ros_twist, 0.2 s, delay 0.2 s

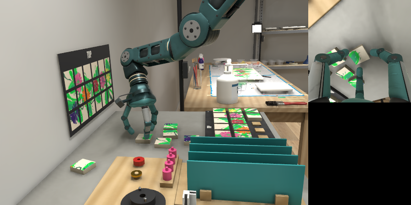R 475 -144 37, 0 0 -100, 49 -87 0, 61, tips 0 -39 153, 34 20 153, -33 19 152. Base. Camera 266 660 366, 19 -94 -27, -98 -19 -5

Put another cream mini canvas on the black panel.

twist: {linear: {x: 0.001, y: 0.000, z: -0.037}, angular: {x: 0.02, y: -0.04, z: 0.00}}
gripper: {position: 0.065}
thumb: {thumb_x: 0.000, thumb_y: 0.000, thumb_z: 0.000}
index: {index_x: 0.000, index_y: 0.000, index_z: 0.000}
middle: {middle_x: 0.000, middle_y: 0.000, middle_z: 0.000}
cmd_vel: {linear: {x: 0.000, y: 0.000}, angular: {z: 0.00}}
